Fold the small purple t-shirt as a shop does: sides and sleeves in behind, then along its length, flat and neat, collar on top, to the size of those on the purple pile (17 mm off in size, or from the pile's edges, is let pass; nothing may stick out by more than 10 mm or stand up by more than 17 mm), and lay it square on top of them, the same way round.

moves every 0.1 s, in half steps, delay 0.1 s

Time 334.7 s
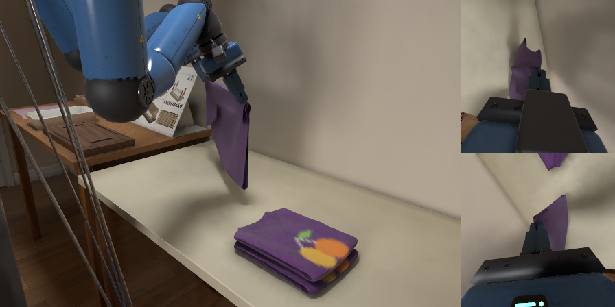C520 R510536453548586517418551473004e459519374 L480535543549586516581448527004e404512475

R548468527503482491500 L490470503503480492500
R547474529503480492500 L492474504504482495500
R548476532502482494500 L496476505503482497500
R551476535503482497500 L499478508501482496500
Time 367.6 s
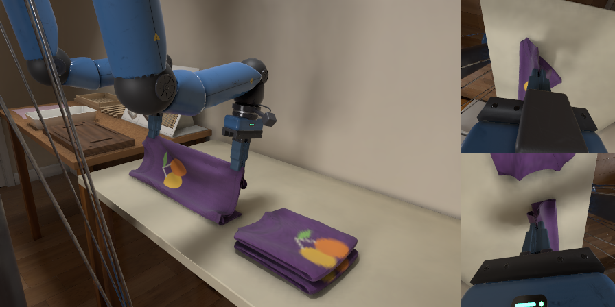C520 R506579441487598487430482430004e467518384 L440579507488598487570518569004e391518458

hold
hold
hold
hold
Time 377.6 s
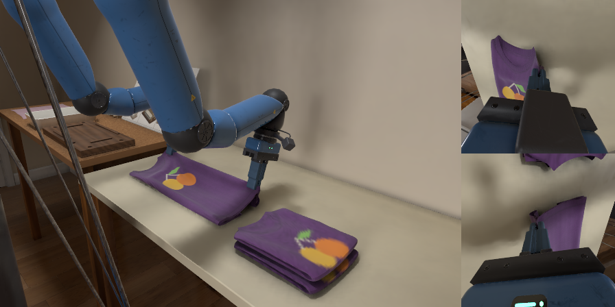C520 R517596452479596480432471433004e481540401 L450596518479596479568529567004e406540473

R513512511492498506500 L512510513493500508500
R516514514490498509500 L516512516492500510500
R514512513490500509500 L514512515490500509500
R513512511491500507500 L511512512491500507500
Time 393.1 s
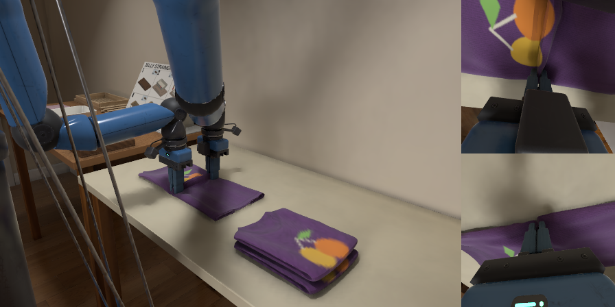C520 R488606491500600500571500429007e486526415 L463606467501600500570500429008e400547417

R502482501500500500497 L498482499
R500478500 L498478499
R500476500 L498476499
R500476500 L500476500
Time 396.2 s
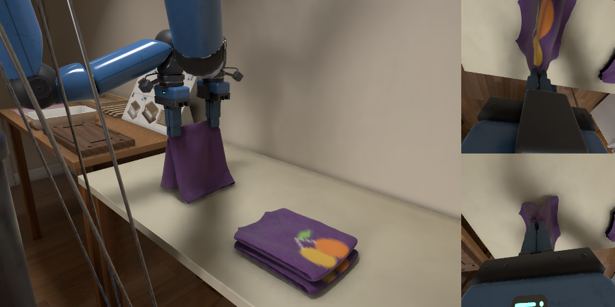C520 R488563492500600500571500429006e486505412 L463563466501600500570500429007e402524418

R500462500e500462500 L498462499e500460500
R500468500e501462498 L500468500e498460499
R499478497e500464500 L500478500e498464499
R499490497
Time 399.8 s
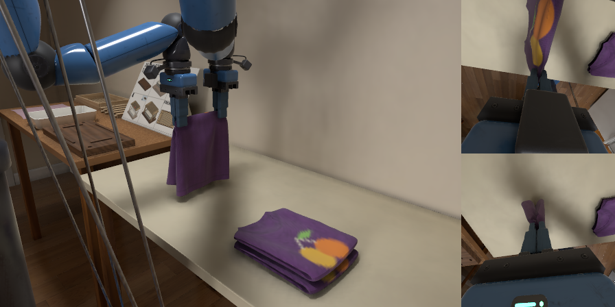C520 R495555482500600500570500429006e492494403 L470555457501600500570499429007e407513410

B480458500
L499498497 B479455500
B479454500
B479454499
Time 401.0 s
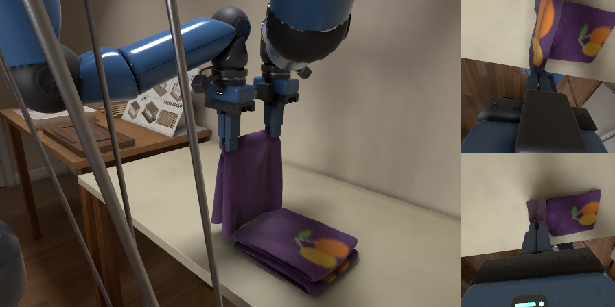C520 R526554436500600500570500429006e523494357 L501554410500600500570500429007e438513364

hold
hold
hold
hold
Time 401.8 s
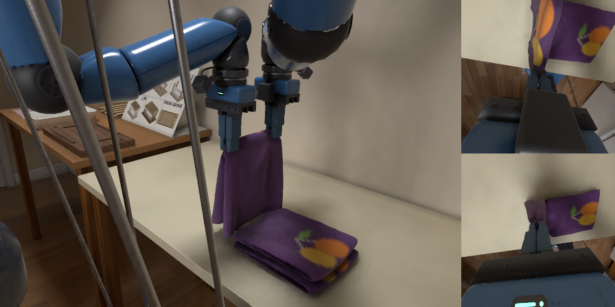C520 R526554436500600500570500429006e524494356 L501554411500600500570500429007e439513363

hold
hold
hold
hold
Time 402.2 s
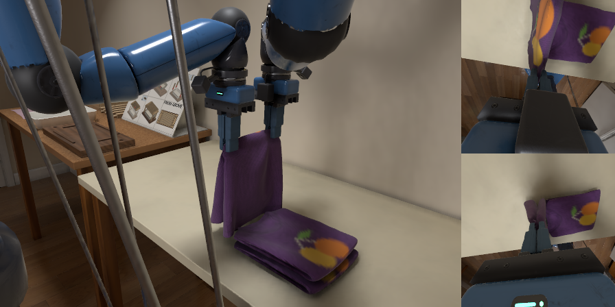C520 R526555436500600500570500429006e524494356 L501555411501600500570500429007e439513363

hold
hold
hold
hold
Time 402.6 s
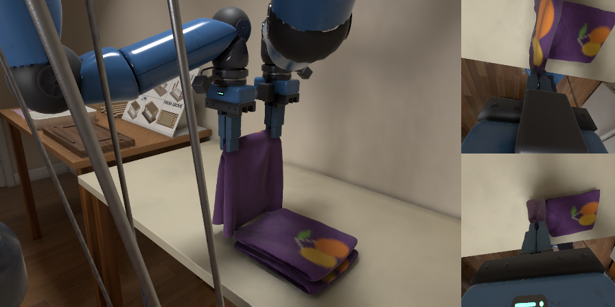C520 R526554436500600500570500429006e524494356 L501554411500600500570500429007e439513363

hold
hold
hold
hold
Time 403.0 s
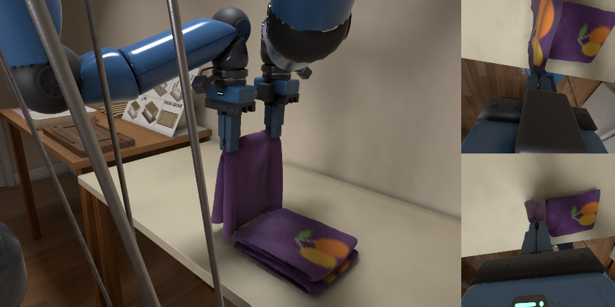C520 R526555436500600500570500429006e524494356 L501554411501600500570500429007e439513363

hold
hold
hold
hold
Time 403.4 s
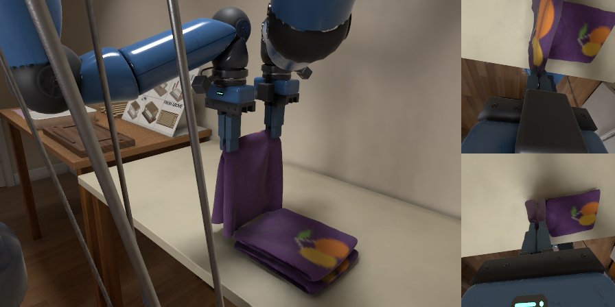C520 R526555436500600500570500429006e524494356 L501554411501600500570500429007e439513363

hold
hold
hold
hold
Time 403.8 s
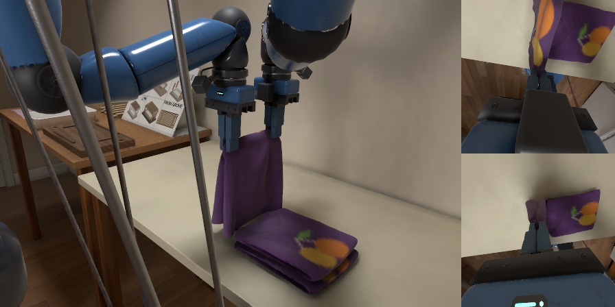C520 R526554436500600500570500429006e524494356 L501554411500600500570500429007e439513363

R506504494502500505500 L507504492506498502500
R513508486507498511500 L515508486513498507500
R517510481508498513500 L519510483514500507500
R517510481508500513500 L519510483513500507500
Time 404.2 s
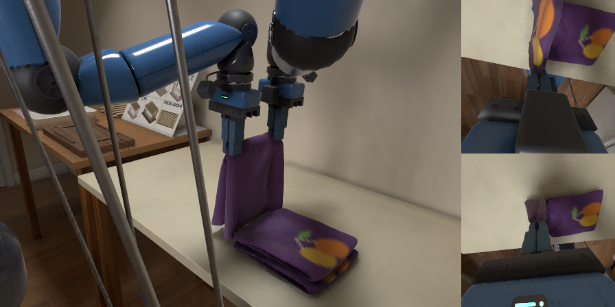C520 R528556434495600503571506429006e525496353 L503556409497600506571506429007e439513362

R517512483506500513500 L515512482513498507500
R516512484507500511500 L516512484513498507500
R516514484507502511500 L516514484513500507500
R516516484507502511500 L514516484511500506500
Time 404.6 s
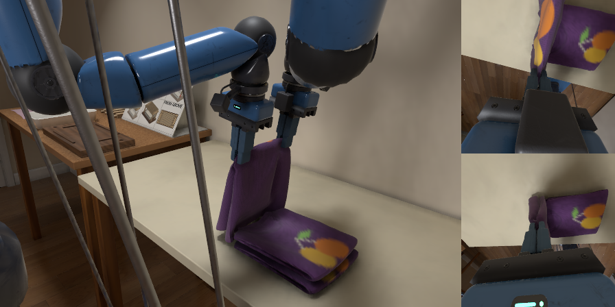C520 R531558431486599508570515430006e528500347 L506558406493599514571515431007e440513361

R517518483507500511500 L517516483511500506500
R517516483509500512500 L517516483511500506500
R517518481507500509500 L517516483509498505500
R517518483506500506500 L517518483506498506500
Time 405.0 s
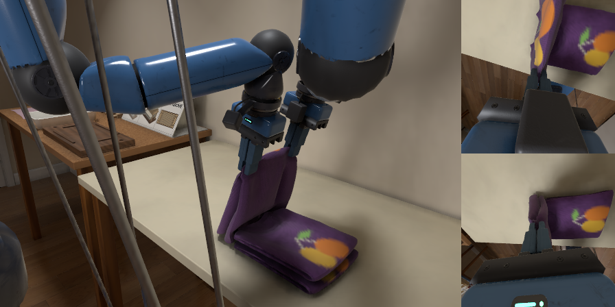C520 R535562427478597513567525430006e531503341 L510562402488597523570524433007e442513361

R516518484506502506500 L517518483506500506500
R516520484504502506500 L517518483507500505500
R515520482505500504500 L517520483505500504500
R517518483503500503500 L514520484503500503500
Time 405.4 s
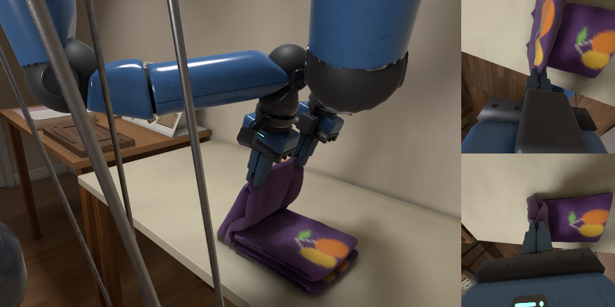C520 R539567423473595518565531431006e532505337 L514567398483595528569532435007e446512360

R510510491 L510510491
R503504497502500501500 L504502495
hold
hold
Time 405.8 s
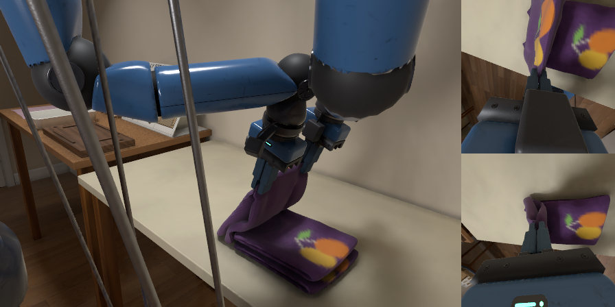C520 R541569421472594519565533432006e533506334 L516569396482594529569533435007e449511360

hold
hold
hold
hold
L499498502
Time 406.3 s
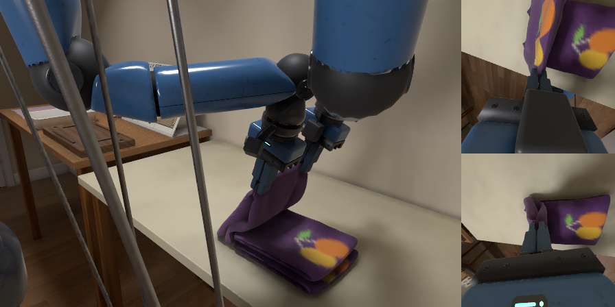C520 R541569421472594519565533432006e533506334 L516569396482594529569533435007e449512360

R497498501 B500499500
R497498503 L497500503 B499498500
R496500505 L496500505 B499497501
R496500505 L496500505 B498495501
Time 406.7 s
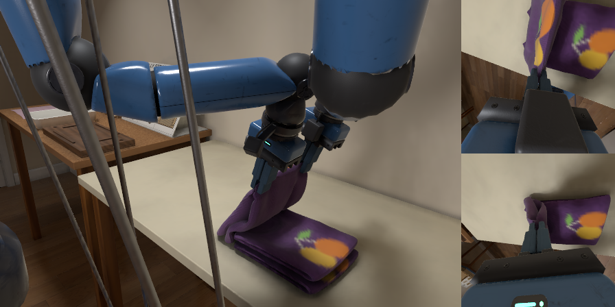C520 R541569421472594519565533432006e533506334 L516569396482594529569533435007e449512360

R494500506 L494498506 B498494501
R493500508 L493498508 B498493501
R492498512 L492500512 B498492501
R491498514 L488500515 B497491501
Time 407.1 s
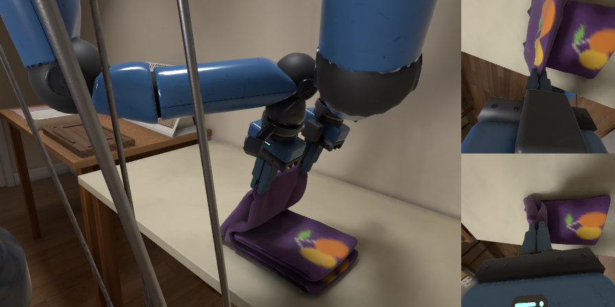C520 R541569421472594519565533432006e535506334 L516569396482594529569533435007e449512358

R489498513500502500500 L487500514 B496491502
R487500514 L487500514 B496490502
R486500516 L486498516502502501500 B496488502
R488498517 L485498518 B496487502
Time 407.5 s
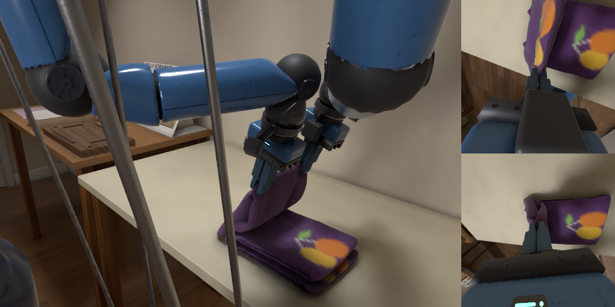C520 R541569421472594519565533432006e537504333 L516569396482594528569533436007e450512355

R487498519 L487500519 B496487502
R485500518 L486500521 B496487502
R485500520500502500500 L484500522 B495486502
R484498522 L482500521500502500500 B495485503
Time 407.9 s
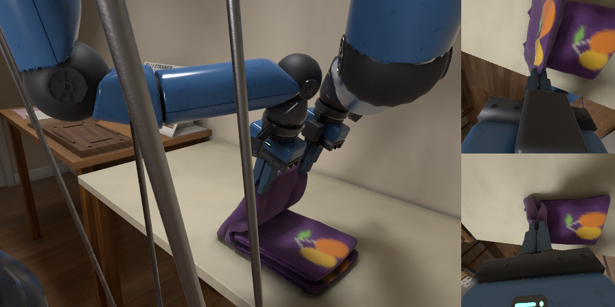C520 R541569421472594519565533432006e540503333 L516569396482594529569533436007e452512350

R482498521 L480498521 B495485503
R482498521 L482498521 B495485503
R484498522502502501500 L484500522 B495484502
R484498522 L481500523 B495484502
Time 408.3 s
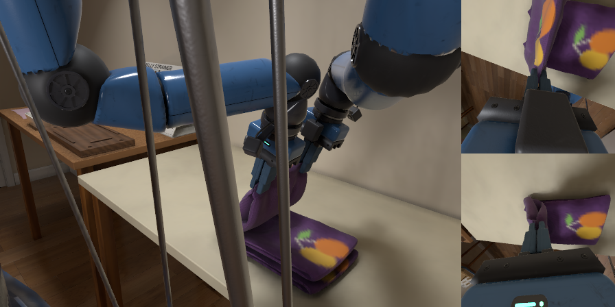C520 R541569421472594518566533432006e544500333 L516569396482594529569533435007e454513345

R484500522 L481498523502502501500 B495484503
R484500522 L481498523 B495485503
R481498523 L482500521 B495485503
R482498521500502500500 L482500521 B494485502
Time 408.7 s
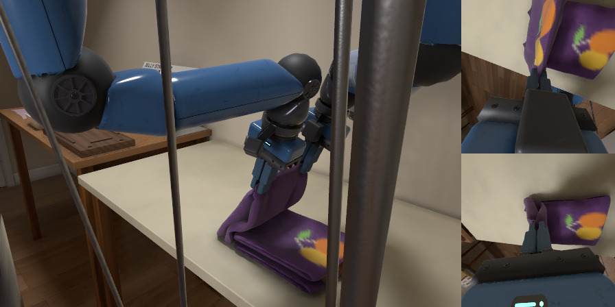C520 R541569421472594519565533432006e547497333 L516569396482594529569533435007e457513339

R485498520 L482500521499502502500 B495485502
R485498518 L485498520 B495486502
R485498520 L486498521 B496487503
R487500519 L485500520 B496487502
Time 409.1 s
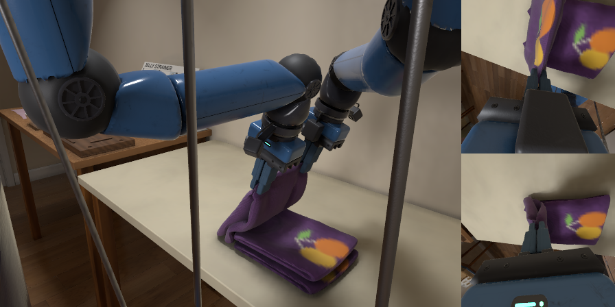C520 R541569421472594519565533432006e551493333 L516569396482594529568533435007e460513334

R487500519500502500500 L485500518 B496488502
R488500517 L486500516 B496489502
R487498514 L487498514500502500500 B496490502
R487498512 L489498513 B497490502
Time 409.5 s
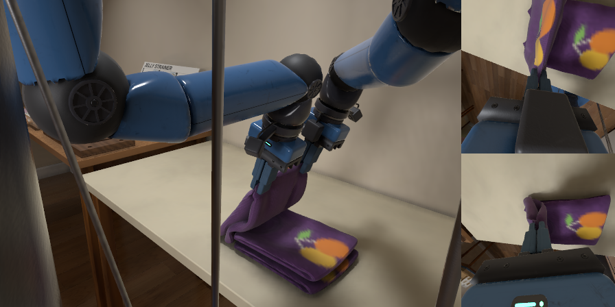C520 R541569421472594519565533432006e553489334 L516569396481594529569533436007e463513330

R490498511 L492500512 B497491501
R494498511 L492500510 B498493501
R495500509 L492500510 B498494501
R493500508 L493500508 B498495501
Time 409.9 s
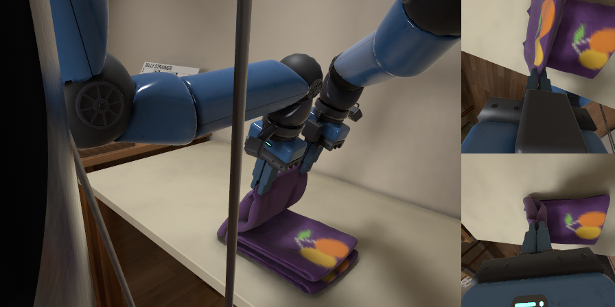C520 R541569421472594519565533432006e555485335 L516569396481594528569533435007e466513327

R494500504 L494500504 B498496501
R496498505 L495498502 B499497501
hold
hold
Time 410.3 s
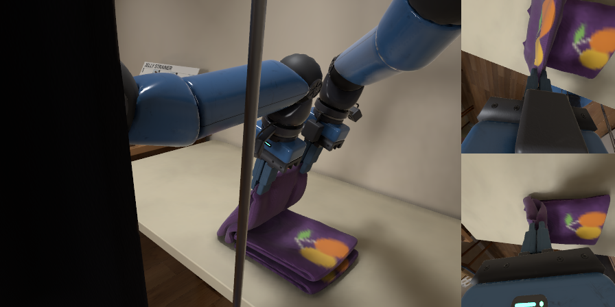C520 R541569421472594519566533432006e555482336 L516569396481594528569533435007e467513326

hold
L499500502
hold
hold
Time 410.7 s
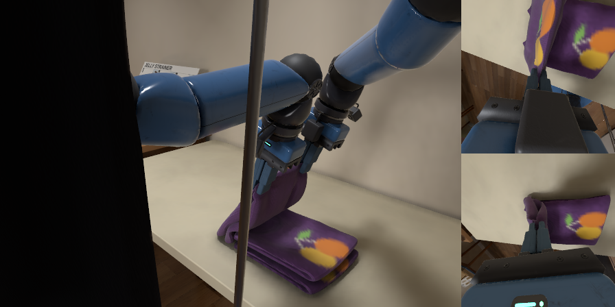C520 R541569421472594519566533432006e555482337 L516569396481594528569533436007e467513326

hold
hold
hold
hold
R510508489501502503500 L510508489502500501500
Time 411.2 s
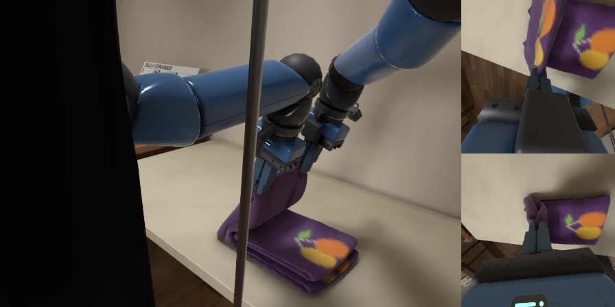C520 R541569421472594519566533432006e555482337 L516569396481594528569533436007e467513326

R522514478503502503500 L522516478504502501500
R526518475 L525518477503502503500
R522518478503500503500 L522516478503500503500
R519518481503500503500 L520518479
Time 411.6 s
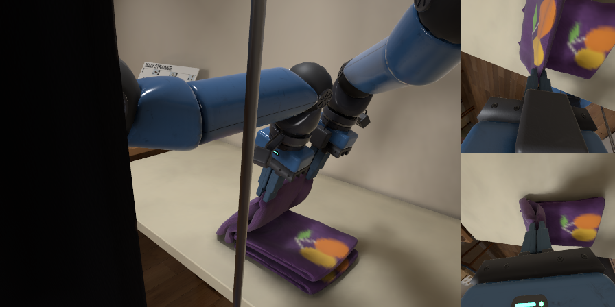C520 R545572417471594520565535432006e557488331 L519572392480593530568535436007e468513326

R519520481503500503500 L517520481502500501500
R517518483 L517518481503500503500
R517518481503500503500 L517518481
R519516481 L519518481502500501500
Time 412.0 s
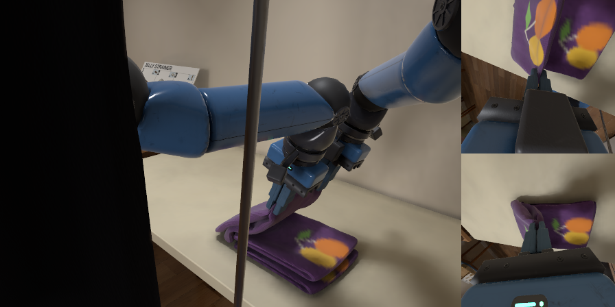C520 R549576413469593522564537433006e560492327 L524576388479592532567538437007e470513326

R518518479501502503500 L519516481504500501500
R517518483504502501500 L517516481503500503500
R517518483504500501500 L517518481
R517518483 L517518483501498503500
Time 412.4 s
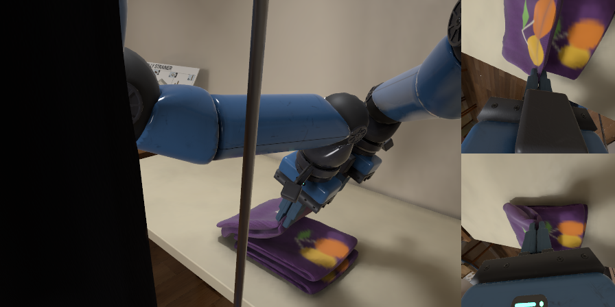C520 R553581409468591524563540433006e561495322 L528580384477591534567540437007e472512326

R517518483501500503500 L516516484
R517518483503500503500 L516516484502500501500
R516516484 L517516483
R516516484501500503500 L516516484501500503500
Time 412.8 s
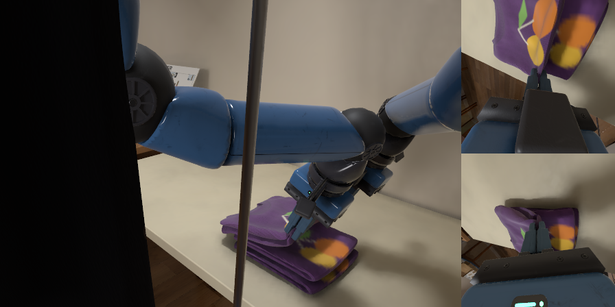C520 R557585405466591525562542434006e563497319 L532585380476591535567542438007e476512327

R514516484501500503500 L513516486501500503500
R507508492 L508510490502500501500
hold
R500500500
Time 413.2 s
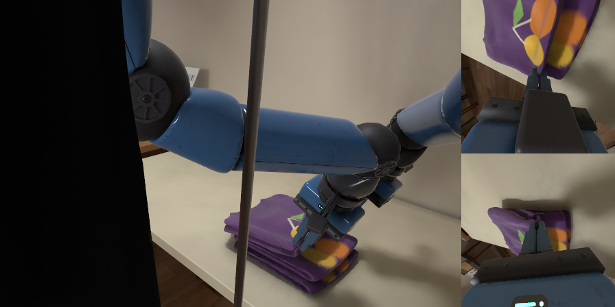C520 R560588402465590526561543434006e565498318 L534588377474590536566543439007e479511327

hold
hold
hold
R507506492502500501500 L506506494501500503500
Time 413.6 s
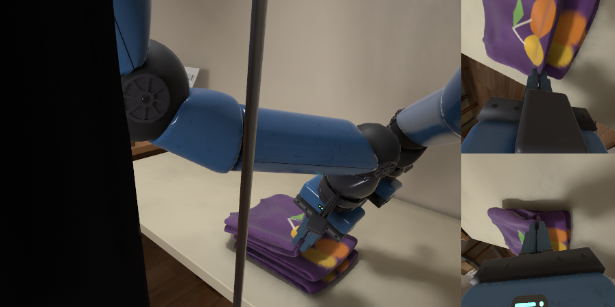C520 R560588402465590526562543434006e565498318 L534588377475590536566543439007e479511327

R513514486503500503500 L513514486
R516516484 L516516484503500503500
R513514488504500501500 L513516486
R513514488 L513514488502500501500
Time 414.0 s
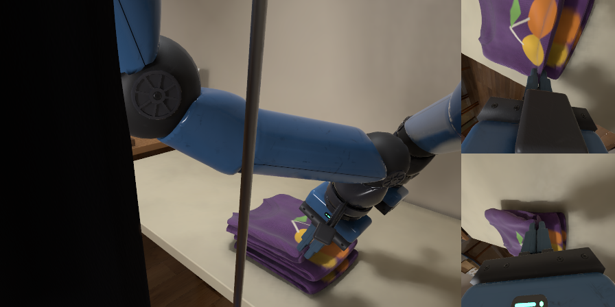C520 R562590400464589527561545435006e566498317 L537590375473589537565545439007e482510327

R513514488501502503500 L509514486
R510512489 L511512487502500501500
R510512491 L512512489
R510512489 L510512491
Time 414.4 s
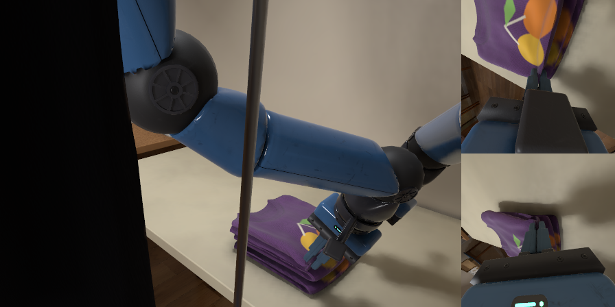C520 R565593398463588529560547435006e568499316 L539594372472588538565547440007e486509327

R510510491 L508510490
R505508491 L505508493
R502506494500500500500
hold
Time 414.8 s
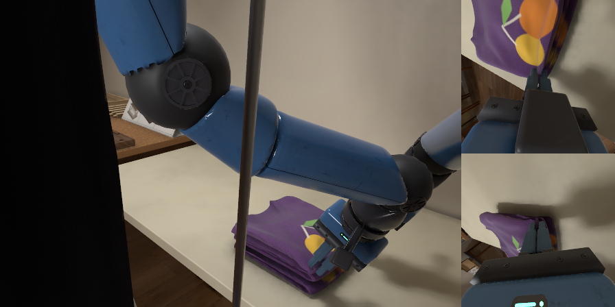C520 R566595396462588529560547435006e569498316 L541595371472588539565547440008e489508328

hold
hold
R501502496498498499518 L501500498498500499516
R501496496 L501496498
R501496496 L501496498
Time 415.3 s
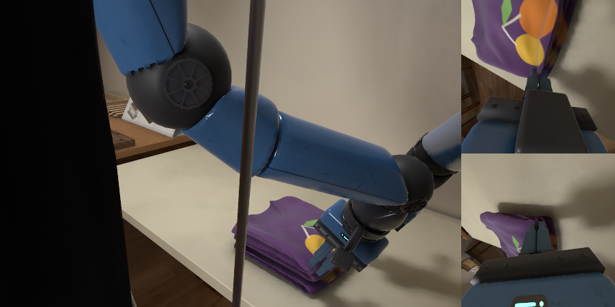C520 R566595396462587530560548436006e569499315 L541595371472588539565548440007e489508328

R500494500 L500494500
R500494500499500497500 L500494500
R501494498 L501496498498500499500
R504492495497500497500 L505492493497500497500
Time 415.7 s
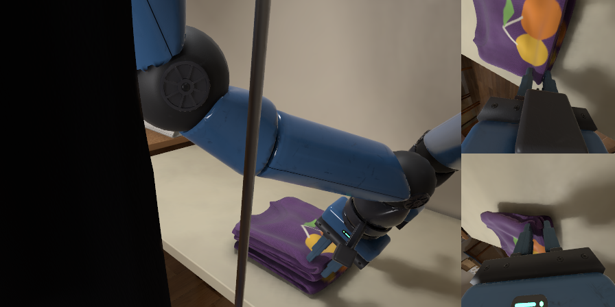C520 R567594396463588529560547435024e568500314 L541594370472588539565547440024e488508327

R508488490495500496500 L510486491496500494500
R512482485495500496500 L513482488496500494500
R514476484494500494500 L513476486494500494500
R515468488491498490500 L513468486490502492500
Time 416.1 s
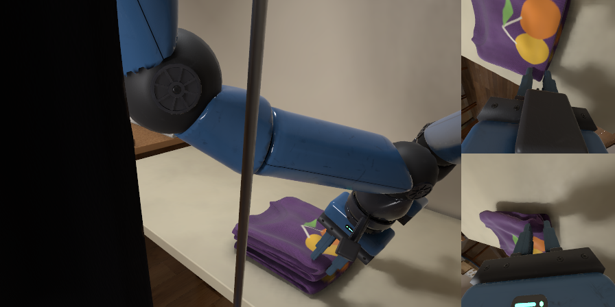C520 R568591394465590526561543434024e567502310 L543591369475590536566543439024e486509327

R510464489491498490500 L510464489490502492500
R505476491494500494500 L506476494494500494500
R501492496
hold
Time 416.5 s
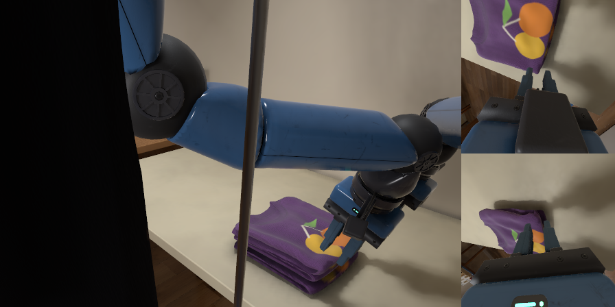C520 R571585391471593521564535432024e566504306 L546584366481593530568535436024e483510326

hold
hold
hold
R494492506497500497540 L494492506496500499540
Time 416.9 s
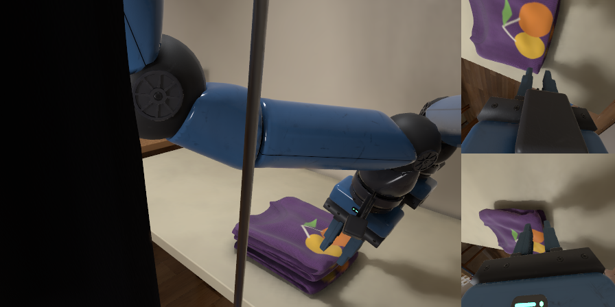C520 R571584391471593521564535432024e566504307 L546585366481593530568535436024e483510326

R487484512496500494540 L487484512493500495540
R483478519494500492540 L481478517492500493540
R482476521493500489540 L478476520489500494540
R481472523492498487540 L478474522487500493540
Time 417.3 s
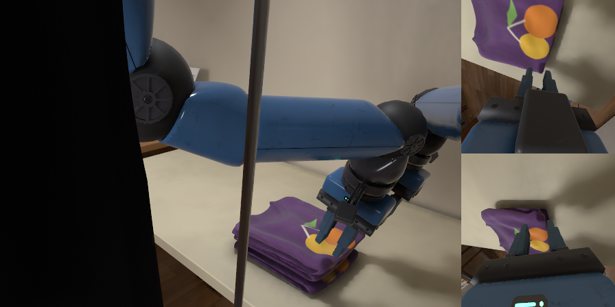C520 R569582394475595518566530431044e564503309 L543581368484595526569530434031e479511326

R479470524490498486535 L478472522486502491540
R476470526489500488500 L477470524486502491535
R478468526492500487500 L474468525486500491500
R478468526492500487500 L475470523488500492500
